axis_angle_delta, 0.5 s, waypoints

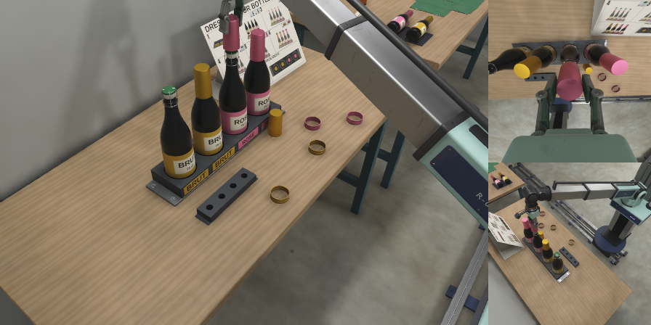R 940 -214 394, 12 0 -99, 0 -100 0, 44. Camera 263 581 911, 44 -56 -70, -78 -62 0

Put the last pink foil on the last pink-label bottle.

position: 0.0 0.0 -7.7; gripper: 3.8
